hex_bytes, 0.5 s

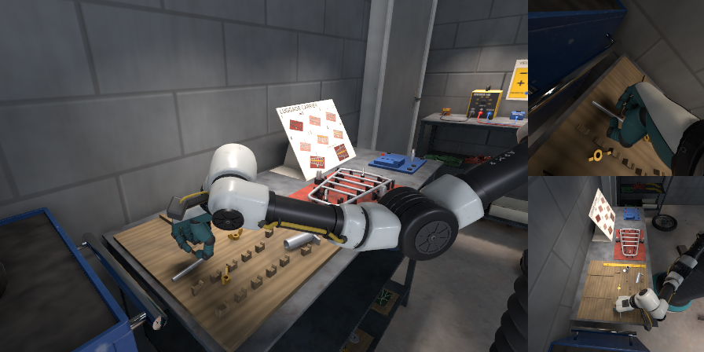R -148 341 455, 0 100 0, -83 0 56, 8, tips 18 30 106, 18 64 108, 7 43 74, -10 40 66, -21 39 60. Base. Camera 393, -1 36 93, 100 2 0

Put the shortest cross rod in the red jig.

7BA8908CC813819857E9E800800800800800800800800800800800800800800800800800800
